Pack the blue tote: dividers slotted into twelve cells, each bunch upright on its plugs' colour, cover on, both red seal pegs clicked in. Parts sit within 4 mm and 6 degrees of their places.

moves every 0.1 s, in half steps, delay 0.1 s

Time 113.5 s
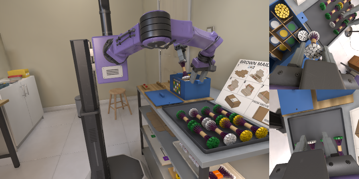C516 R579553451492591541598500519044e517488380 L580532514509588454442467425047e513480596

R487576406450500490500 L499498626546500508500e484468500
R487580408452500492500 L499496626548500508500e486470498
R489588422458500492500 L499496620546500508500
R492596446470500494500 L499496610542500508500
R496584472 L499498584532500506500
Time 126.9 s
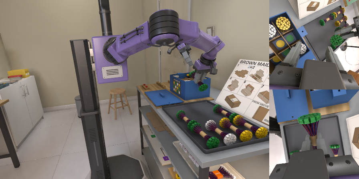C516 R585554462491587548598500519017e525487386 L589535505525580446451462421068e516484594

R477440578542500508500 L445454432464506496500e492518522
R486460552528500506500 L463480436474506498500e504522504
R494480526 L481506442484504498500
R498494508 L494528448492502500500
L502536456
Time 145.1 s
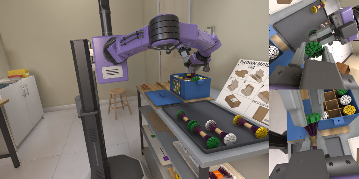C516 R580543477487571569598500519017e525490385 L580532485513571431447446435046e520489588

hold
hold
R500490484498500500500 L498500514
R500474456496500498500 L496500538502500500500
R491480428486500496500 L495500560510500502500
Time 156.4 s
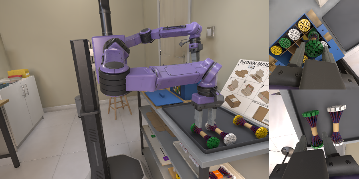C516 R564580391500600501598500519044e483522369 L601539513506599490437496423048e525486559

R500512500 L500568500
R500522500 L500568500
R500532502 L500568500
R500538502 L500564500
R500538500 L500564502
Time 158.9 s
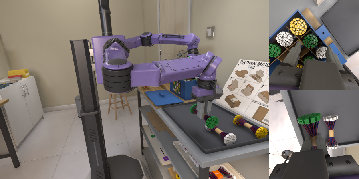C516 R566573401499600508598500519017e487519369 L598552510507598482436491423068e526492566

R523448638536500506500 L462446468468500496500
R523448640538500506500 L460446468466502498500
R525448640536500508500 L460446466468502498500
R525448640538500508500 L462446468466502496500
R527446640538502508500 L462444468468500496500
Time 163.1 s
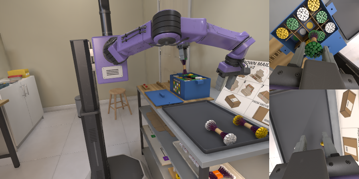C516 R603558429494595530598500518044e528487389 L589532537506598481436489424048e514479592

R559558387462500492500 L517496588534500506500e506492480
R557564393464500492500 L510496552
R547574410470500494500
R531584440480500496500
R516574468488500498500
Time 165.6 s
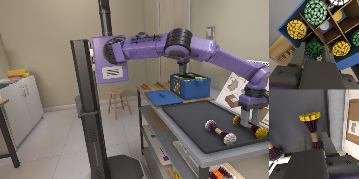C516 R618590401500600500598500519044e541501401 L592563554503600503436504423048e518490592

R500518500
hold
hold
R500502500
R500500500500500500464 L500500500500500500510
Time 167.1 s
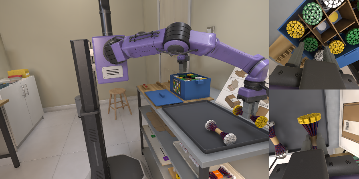C516 R616579404500600503598499519017e538495398 L591556550503600499437501423062e518488592

R441438613534500508500e462478462 L477448404464498498500
R439446621536500508500e466484468 L477450402462496498500
R437448623538500508500e468492470 L477450404462496496500
R435448625538500508500 L475450404462496496500
R435446623538500508500 L475448404462496496500
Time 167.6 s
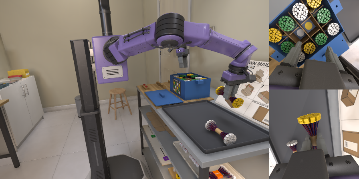C516 R605565427496597525598499519017e530489390 L587544531506596474438483423068e516485595

R437446623538500508500 L475448402462498496500e498508508
R437446623538500508500 L475448404462498496500e502514506
R437446623538500508500 L477448404462498498500
R437444623538500508500 L477446406462496498500
R439446621536500508500 L477450406462496496500
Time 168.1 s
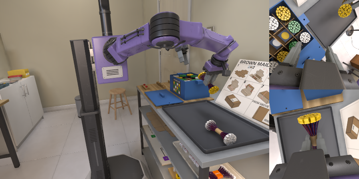C516 R592554454491586550598499518017e525488386 L581533510510585449439464429068e515486596

R443448611534500508500 L481464412468498496500
R449456598530500506500 L487480422474498498500
R467470566522500504500 L495502436e516520480
L500520448490500500500e518520476
R496494510 L504532456e518520474
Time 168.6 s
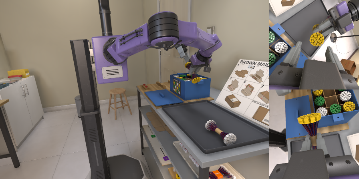C516 R580544476488572568598500518017e524488385 L578526492512572432440451437068e517488594

L506534462e516516474
L504524474e510512482
hold
L500504498
L500500502500498498469
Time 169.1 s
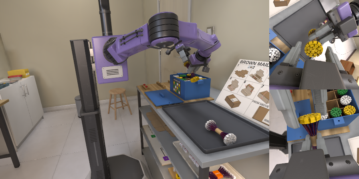C516 R580543477487571570598500518017e524488385 L579532484512571430439450439068e520491589

hold
L500500500500500500500
L500500500
hold
hold
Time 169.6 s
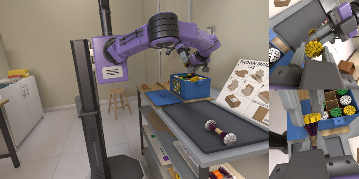C516 R580543477487571570598500518017e524489385 L579532484512571430439450438047e520491589

R498500500500500500527
hold
hold
hold
R500496496 L498500504
R504482476498500500500 L498500526504500500500
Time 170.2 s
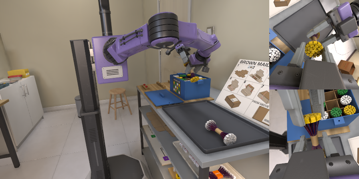C516 R580543477487571570598500518044e524489385 L579532484512571430439450438047e520491589

R506470448496500500500 L498500552508500500500
R509482416486500498500 L509498568518500502500
R505508394476500496500e464520470 L521500572530500506500
R503536380468500494500e462522470 L533500570540500508500
R505550372464500494500e464526472 L539500566544500508500
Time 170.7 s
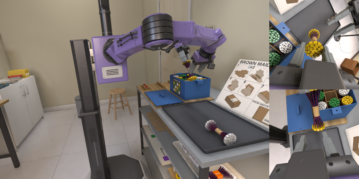C516 R581541463489577563598500518044e519490381 L581532496511579439440456433047e518488592

R503558370462500494500 L541498566544500508500
R503558372462498494500 L541498568544500508500e512476446
R501558374462498494500 L539496570544500508500e513482442
R501556374460500494500 L539496570546500506500e515486436
R501558372460500494500 L541496570546500506500
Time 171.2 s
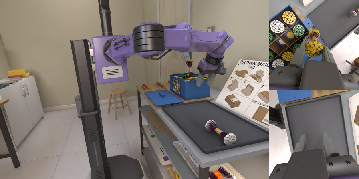C516 R581553435493591541598500518044e512495375 L589532511505594467442476422047e520482582

R501556372460500492500 L539496568546500506500
R501556372462498492500 L537494562540500506500
R503556372462500492500 L532494554536500506500
R503562378462500494500 L520496536524500504500
R501570388466500496500 L510498518
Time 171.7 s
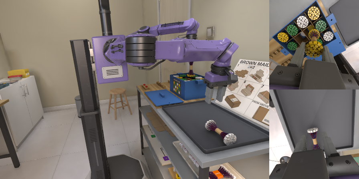C516 R582565408498599515598499518044e505502372 L597531524500600497443497418047e523481567

R501580418474500496500
R498582450484500498500
R500560478
R500532492
hold
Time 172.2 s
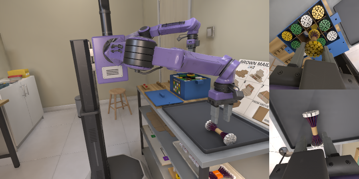C516 R582580395500600500598500519044e504504372 L598531525500600500443500418047e523482563

hold
hold
L498516500
L498534500
L500548500
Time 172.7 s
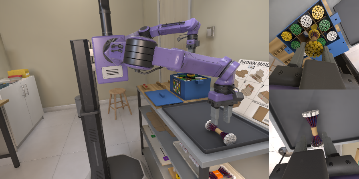C516 R582580394500600500598500519044e504504372 L598532525500600500443500418047e523482563

L500552500
L500556500
L498562500
R500510500 L498566502e506528514
R500522502 L498568502e506530512
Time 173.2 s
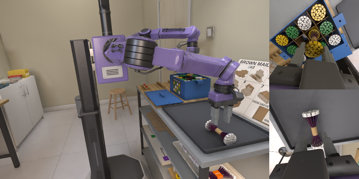C516 R582581394500600500598500519044e504504372 L598544525500600500443500418047e524485565

R500532502 L500566502e506532510
R500538502 L500566500
R500538500 L500566500
R500536500 L500564500
R500528500 L500556498
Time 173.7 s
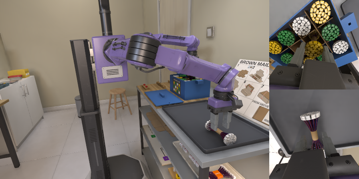C516 R582588395500600500598500518044e507503373 L598559526499600500443500418047e526492567

R500524500 L500542500
R500520500 L498526500
R500518500 L498512500
R500512500
hold
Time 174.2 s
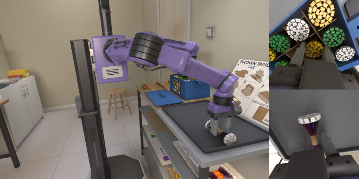C516 R582593395500600500598500519044e509502374 L598566525500600500443500418047e526496566

L500500500
R500500502500500498464 L500500500500498500510
L500500500500500500506
hold
hold
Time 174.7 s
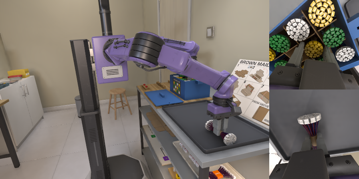C516 R582593395501600500598499519017e509502374 L598566525500600500443500418053e526496566

R500494500 L500496502
R500466500 L500476502
R500432504 L498452500
R498402520504498502500 L492430488492498498500e490466522
R496392544512500504500 L482422474484500496515e488462536
R495404578520500506500 L476428462474500494500
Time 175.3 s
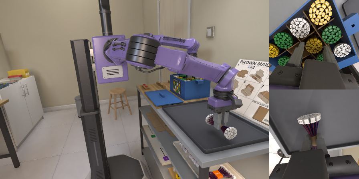C516 R582584396501600501598499519017e505504372 L598560525500600499443499418053e526492567

R495422608528500506500 L470440456468500494500
R495438626534500508500 L468448452466500496500
R495444632536500508500 L468450450464500496500
R495446634538500508500 L466450448464500494500
R495448636538500506500 L466448448464500494500
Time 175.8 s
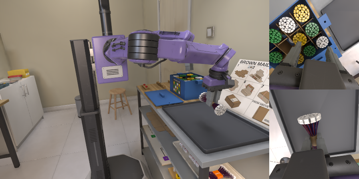C516 R581567417496598520598500519017e507500373 L592547516504597477443484420068e522486578

R495448636538500506500 L466448448464500494500e484502548
R495446636538500506500 L466448450464500494500
R495446636538500506500 L466448450464500494500
R495446636538500508500e538478526 L466448450464500494500
R495444634538500506500e540484528 L466446448464500494500
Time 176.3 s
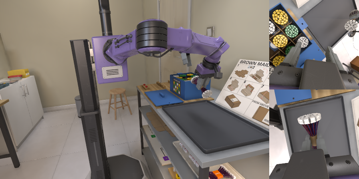C516 R581556446492589545598500519017e515493378 L584536504509588453442466426068e519485588

R495446632538502508500e540484530 L468450450466500494500
R497450622534502506500e538486530 L474462450470502496500
R497456608530500506500e534488528 L480480450474502496500
R499470572520500504500e522494518 L490502452482500498500
R500486536512500502500 L498520454
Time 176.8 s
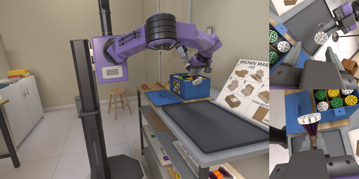C516 R580545472488574566598500518017e523489384 L578527493512574434440452436068e517487593

L502530458
L504532462
L502524476
hold
hold
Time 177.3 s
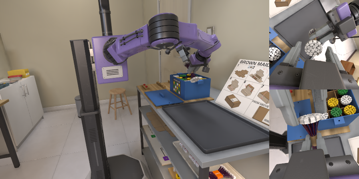C516 R580543477487571570598500518017e524489385 L578532485513571431440450438068e520490589

L500500500500500500468
hold
hold
hold
hold
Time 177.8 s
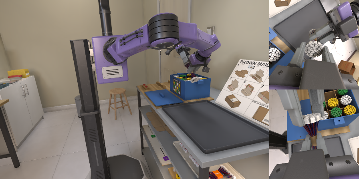C516 R580543477487571570598500518017e524489385 L579532484513571431440450438047e520490589

hold
R498498502500500500527
hold
hold
R500500500
R498490492496500498494 L498498514
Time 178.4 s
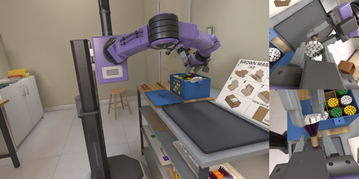C516 R580543477487571570598500518044e524489385 L579532484513571431440450438047e520490589

R496474478492500498500 L496498540502500500500
R480478488482500496500 L501500566510500502500
R458508522470500496500 L511500586524500504500e486484522
R437538557458500494500 L523500596536502506500
R429556577454500492500 L531500600542500508500
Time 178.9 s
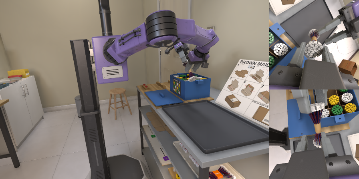C516 R578540475488575565598500518038e523486384 L579532491513573433440452436047e518489593

R427562583452500490500 L535500602544500508500
R427562583452500490500e551418614 L535498600544500508500
R425560581452500490500 L535496600546500508500
R425560581454500492500 L535494600546500508500
R427562581456500492500 L535494600546500508500e508480460
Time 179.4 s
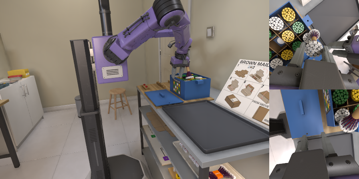C516 R562553493494595532598500518038e533470405 L586532515507592461442472424047e517482589

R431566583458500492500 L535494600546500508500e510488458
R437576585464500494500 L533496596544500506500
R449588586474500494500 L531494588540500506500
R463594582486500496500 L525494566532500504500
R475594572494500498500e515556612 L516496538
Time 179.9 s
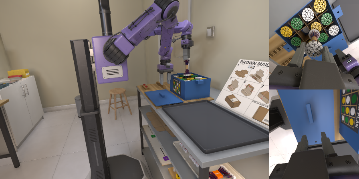C516 R548569511499600503598500518038e538462445 L593531536501600492443494418047e519479581

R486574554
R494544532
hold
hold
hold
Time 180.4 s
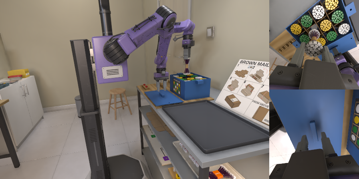C516 R545583522500600499598500518038e540470461 L595531540500600500443500418047e520478578

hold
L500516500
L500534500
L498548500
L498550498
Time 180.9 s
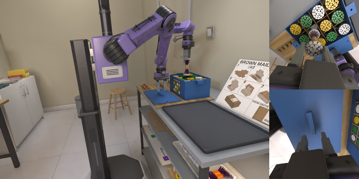C516 R545583522500600500598500518038e540470461 L595533540500600500443500418047e520479578

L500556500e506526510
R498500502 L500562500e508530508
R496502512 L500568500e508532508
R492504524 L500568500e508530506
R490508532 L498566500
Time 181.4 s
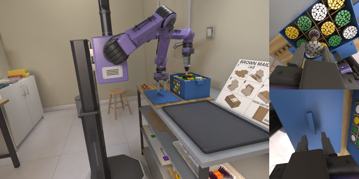C516 R544583522500600500598500518038e540470461 L595546540500600500443500418047e521484580

R490512534 L498566500
R494518524 L498564500
R496524514 L500562500
R498528504 L500554500
R500530500 L500544500
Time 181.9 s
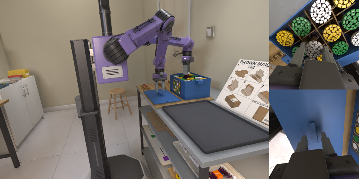C516 R543586528500600500598500518038e539473467 L595560540500600500443500418047e523490580

R500530500 L500528498
R500528500
R500520500
L500500500
hold
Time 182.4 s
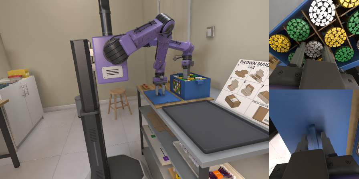C516 R543592528500600500598500518038e540477470 L595566540500600500443500418047e523493580

R500500500500498500462 L500500500500500500510
L500500500500500500506
hold
hold
R498494500 L500494500
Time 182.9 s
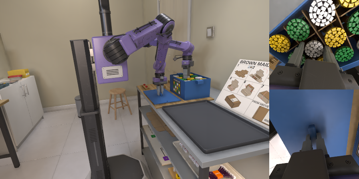C516 R543592528500600500598500519015e540477470 L595566540500600500443500418053e524493580

R498466500 L500466502e498490504
R498432500 L498438508500498500500e492474510
R496398498 L490424534500494500500e482462532
R494378498 L477432566500488500481e472460556
R494370498 L469458598500482500500e461468578
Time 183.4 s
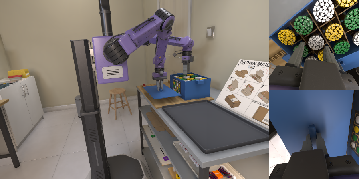C516 R542581528500600500598500519015e539472466 L595557543500600500445500417048e522489582

R496368500 L465482616500478500500e455480586
R504368502 L465500626500476502500e449490586
R518376500498502502500 L463504626500476502500e447496582
R554408496 L463504626500476500500
R590444495496502504500 L459506624500476500500
